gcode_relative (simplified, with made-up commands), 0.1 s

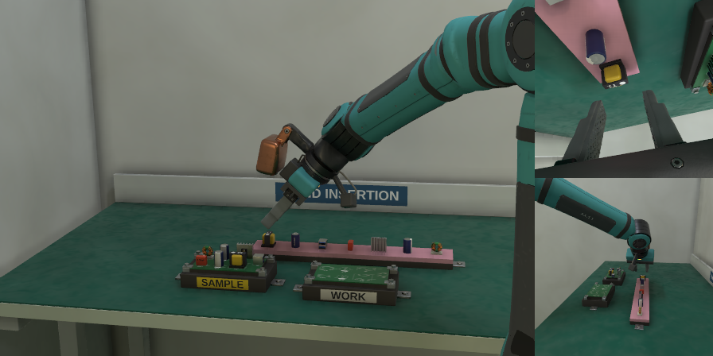R 383 528 78, -11 65 -75, -99 -16 1, 40. Camera -851 -83 491, 87 44 -24, 44 -90 -2

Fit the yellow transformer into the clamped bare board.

G91 G1 X0.0 Y-0.2 Z-0.7
